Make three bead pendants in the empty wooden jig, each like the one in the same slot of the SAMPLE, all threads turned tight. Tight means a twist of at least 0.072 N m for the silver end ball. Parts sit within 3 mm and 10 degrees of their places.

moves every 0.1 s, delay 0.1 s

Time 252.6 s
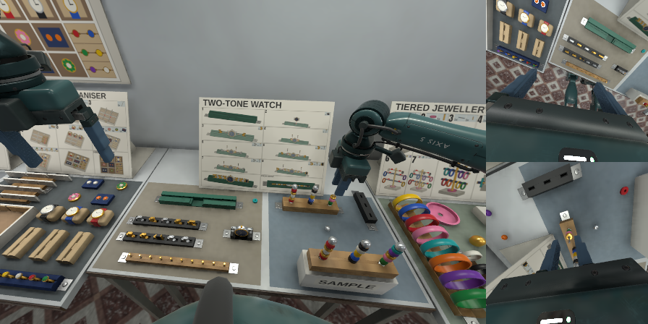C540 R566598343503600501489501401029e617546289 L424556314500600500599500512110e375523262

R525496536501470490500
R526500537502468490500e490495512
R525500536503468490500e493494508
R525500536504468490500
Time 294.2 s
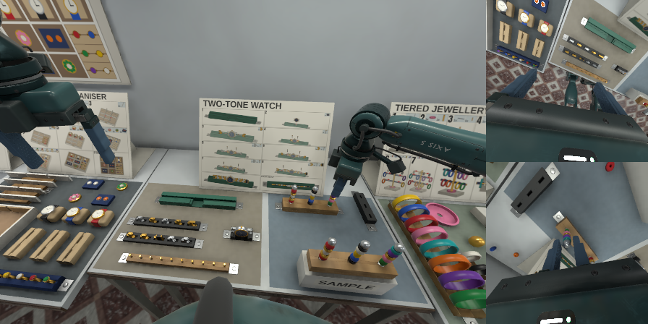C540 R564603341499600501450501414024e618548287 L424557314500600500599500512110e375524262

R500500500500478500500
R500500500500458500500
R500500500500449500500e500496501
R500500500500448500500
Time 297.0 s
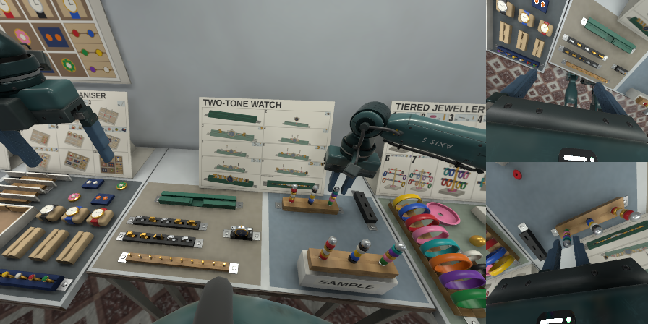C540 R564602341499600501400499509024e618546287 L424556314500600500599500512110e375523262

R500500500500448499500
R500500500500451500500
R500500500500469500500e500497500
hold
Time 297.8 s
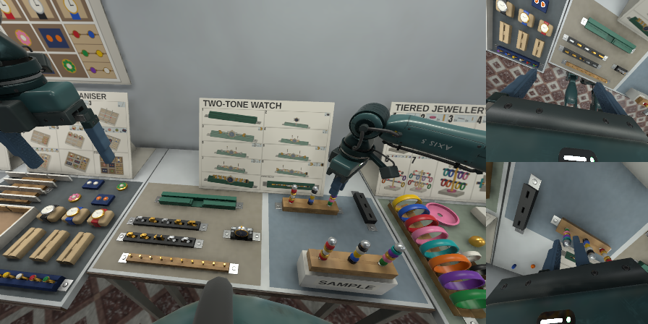C540 R564603341500600502422501437018e618546287 L424557314500600500599500512110e375524262

hold
R500500500500504500500
R500500500500522500500
R500500500500542500500
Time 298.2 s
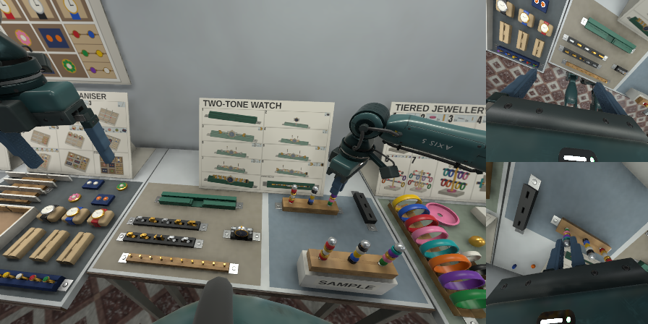C540 R564603341500600502418501442014e618546287 L424557314500600500599500512110e375524262

R500500500500551500500
R500500500500552500500
R500500500500552501500e500499500
R500500500500552501500
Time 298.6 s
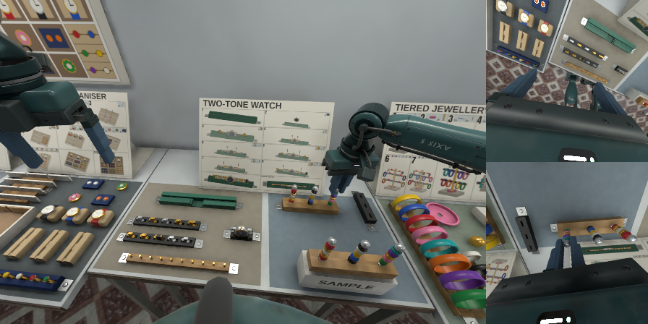C540 R564603341500600501401500514014e618546287 L424557314500600500599500512110e375524262

R500500500500552500500
R500500500500552500500
R500500500500552500500
R500500500500553500500e500499500
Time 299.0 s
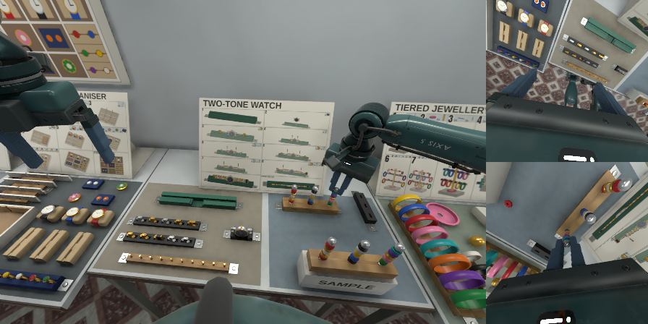C540 R564603341500600501439499580014e618547287 L424557314500600500599500512110e375524262

R500500500500553500500
R500500500500552500500
R500500500500552500500
R500500500500552500500
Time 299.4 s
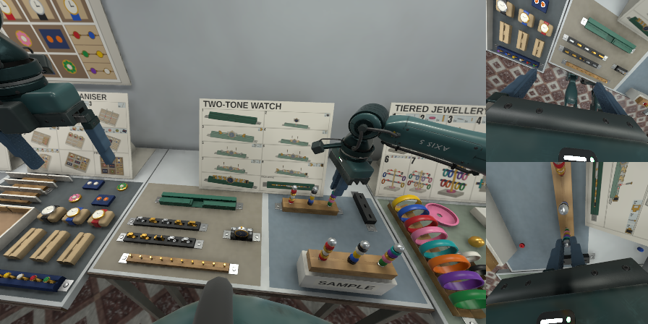C540 R566599341500600501515499599014e620543287 L426553316500600500599500511110e376519264

R500500500500552500500e501499499
R500500500500553500500
R500500500500553500500
R500500500500552500500
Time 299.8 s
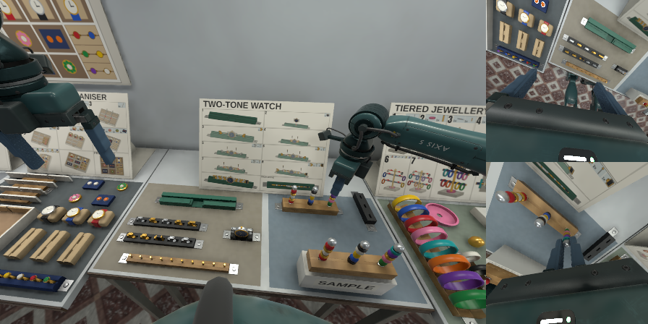C540 R566599341499600500581500559014e620543287 L426553316500600500599500511110e376519264

R500500500501552500500e502498498
R500500500501552500500
R500500500500552500500
R500500500500552500500
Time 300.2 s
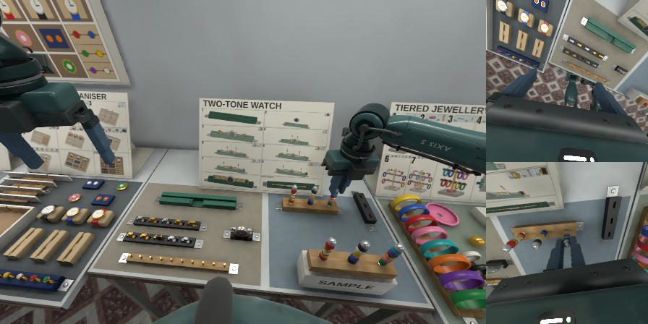C540 R566598341499600501599501485014e620543287 L426552316500600500599500511110e376519264

R500500500500553500500
R500500500500553500500
R500500500500552500500e500499500
R500500500500552500500
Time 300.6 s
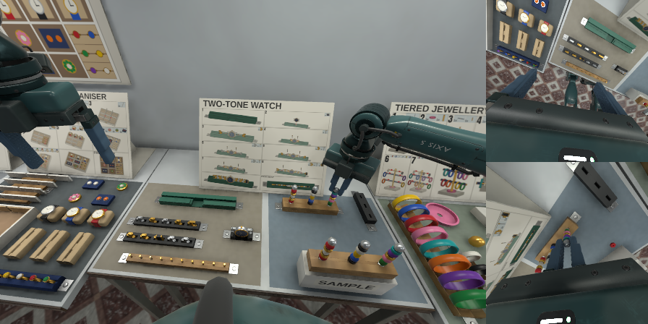C540 R564603341499600501559501419014e618548287 L424557314500600500599500512110e375524262

R500500500500552500500
R500500500500552500500
R500500500500552500500e500497501
R500500500500549500500
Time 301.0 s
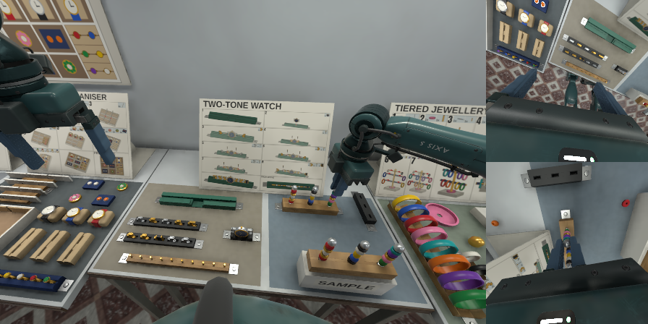C540 R566599341500600501484501401014e620543287 L426553316500600500599500511110e376520264

R500500500500531500500
R500500500500511500500
hold
hold
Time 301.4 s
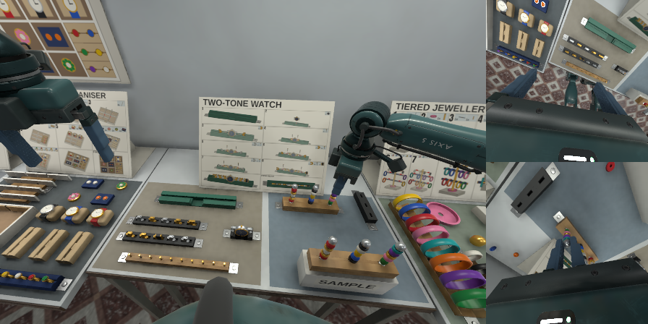C540 R564602341500600501450501414014e618547287 L424556314500600500599500512110e375523262

R500500500500500500510
R500500500500500500509
hold
hold
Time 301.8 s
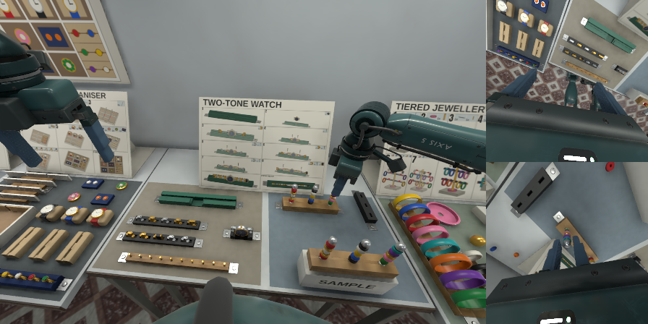C540 R564602341500600501450501414023e618547287 L424556314500600500599500512110e375523262

R500500500500488500500
R500500500500467500500
R500500500500453500500
R500500500500449500500
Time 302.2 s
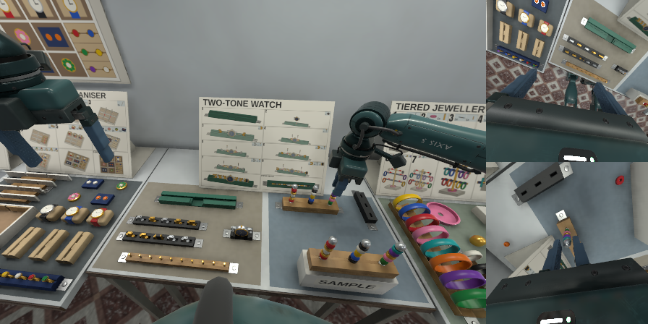C540 R564602341500600501489501401023e618547287 L424556314500600500599500512110e375523262

R500500500500448500500
R500499500500447500500
R500499500500447500500
R500500500500448500500e500497500
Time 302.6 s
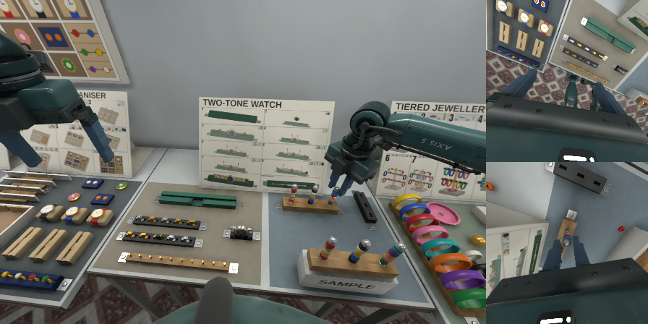C540 R564602341499600501563501423023e618547287 L424556314500600500599500512110e375523262

R500501500500448500500
R500500500500448500500
R500500500500448500500
R500500500500448500500
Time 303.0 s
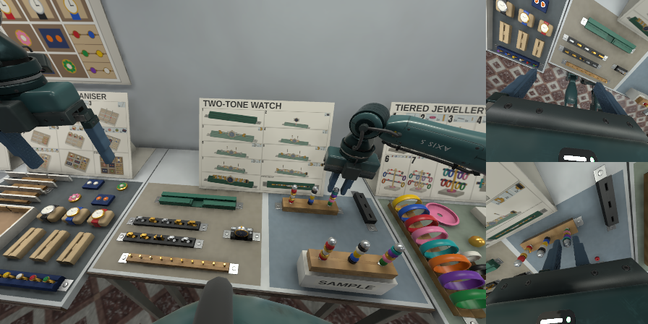C540 R564603341499600501599501490023e618548287 L424557314500600500599500512110e375524262

R500500500500447500500
R500500500500447500500e500498500
R500500500500448500500
R500500500500448500500
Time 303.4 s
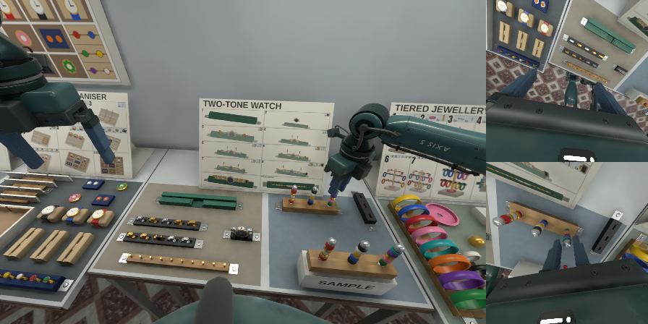C540 R566598341500600501578500563023e620543287 L426552316500600500599500511110e376519264

R500500500500448500500
R500500500500448500500
R500500500500448500500e500496501
R500500500500447500500
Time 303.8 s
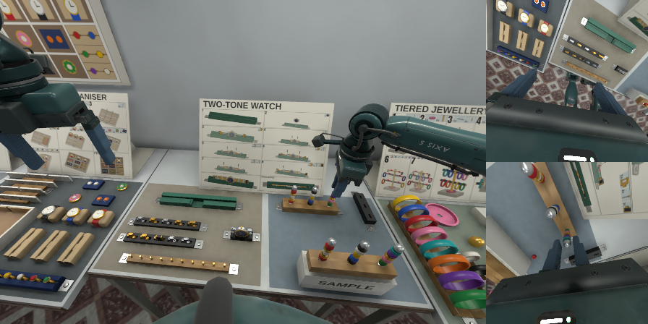C540 R566599341500600501510499599023e620543287 L426553316500600500599500511110e376520264

R500499500500447500500
R500500500500448500500
R501501500500448500500
R500500500500448500500
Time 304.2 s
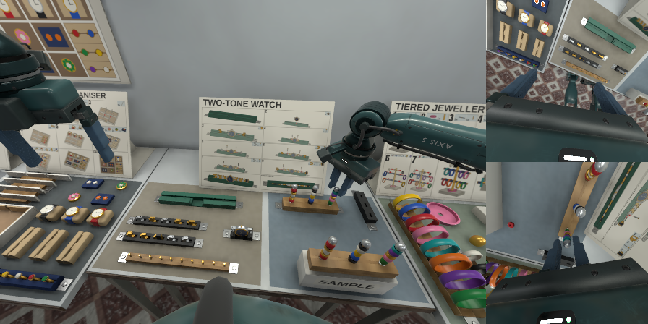C540 R564602341500600501436499577023e618546287 L424556314500600500599500512110e375523262

R500500500500448500500
R500500500500448500500e500498500
R500500500500448500500
R500500500500447500500
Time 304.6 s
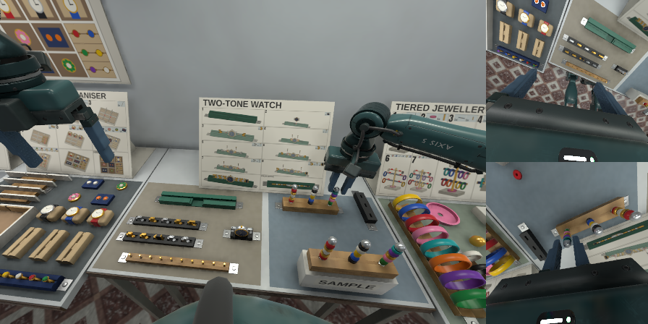C540 R564602341499600501400499509023e618546287 L424556314500600500599500512110e375523262

R500500500500447499500
R500500500500448499500
R499500500500460500500
R500500500500480500500e500497500
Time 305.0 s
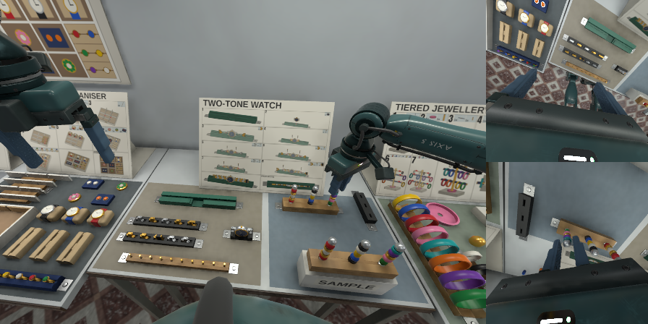C540 R564602341500600502420501441023e618547287 L424556314500600500599500512110e375524262

hold
hold
R500500500500501500477
R500500500
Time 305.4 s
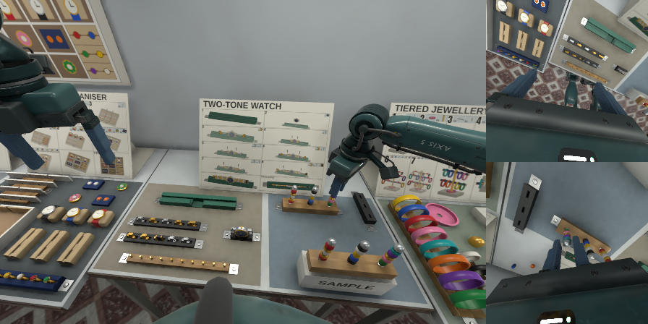C540 R566599341500600502422501437023e620542287 L426553316500600500599500511110e376519264

hold
hold
hold
hold
R500500500500512500500
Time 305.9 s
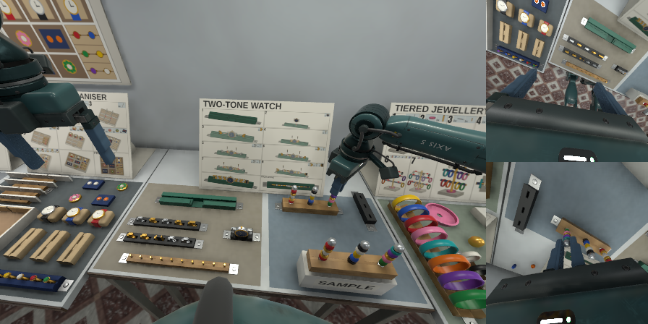C540 R566599341500600502422501438014e620542287 L426553316500600500599500511110e376519264

R500500500500532500500
R500500500500547500500
R500500500500552500500
R500500500500552500500
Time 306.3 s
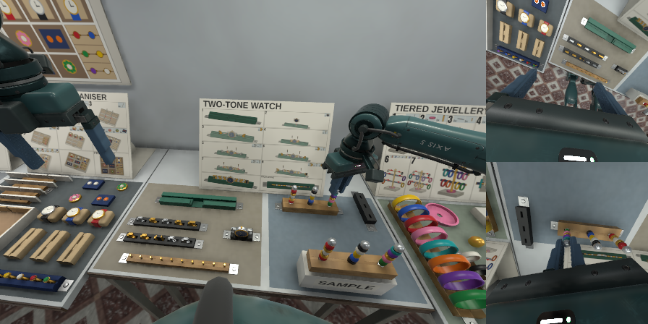C540 R566599341500600501400500494014e620543287 L426553316500600500599500511110e376519264

R500500500500552500500e500497501
R500500500500552501500
R500500500500552501500
R500500500500552500500
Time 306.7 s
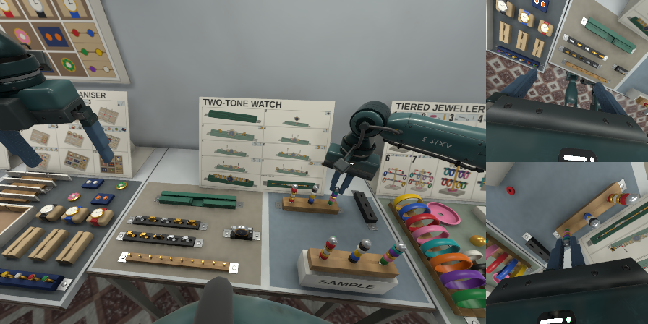C540 R564602341500600501425499566014e618545287 L424556314500600500599500512110e375523262

R500500500500552500500
R500500500500552500500
R500500500500552500500
R500500500500552500500e501498499
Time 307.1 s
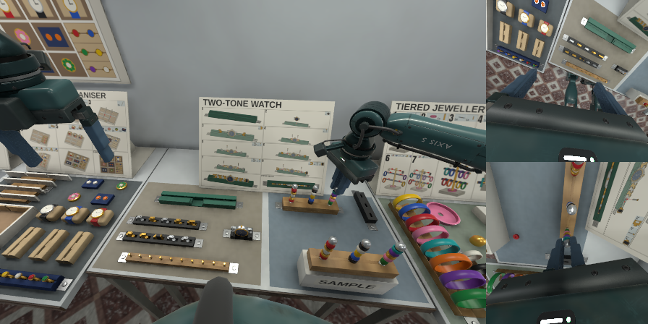C540 R564602341500600501493499600014e618546287 L424556314500600500599500512110e375523262

R500500500500553500500
R500500500500553500500
R500500500500552500500
R500500500500552500500
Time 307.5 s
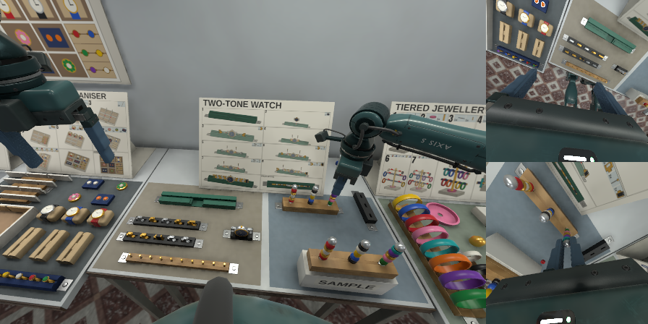C540 R564602341499600501566500575014e618547287 L424556314500600500599500512110e375524262

R500500500500552500500
R500500500500552500500e500499500
R500500500500553500500
R500500500500553500500
